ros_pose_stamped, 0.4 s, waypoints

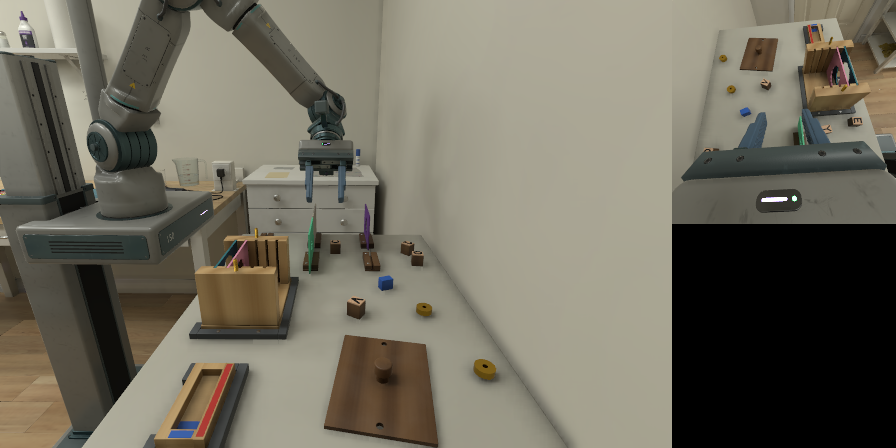R 539 -159 161, 0 -71 -70, -100 -1 0, 50. Base. Camera 564 -781 316, -1 95 -32, 100 1 1
pose: {position: {x: 0.5388, y: -0.1593, z: 0.1612}, orientation: {x: 0.656, y: -0.648, z: 0.274, w: 0.274}}
gripper: {position: 0.0504}
base: {forward: 0.0000, left: 0.0000, turn_left: 0.000}

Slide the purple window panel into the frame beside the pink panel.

pose: {position: {x: 0.6352, y: -0.0418, z: 0.1324}, orientation: {x: 0.654, y: -0.653, z: 0.271, w: 0.270}}
base: {forward: -0.0001, left: 0.0000, turn_left: 0.000}
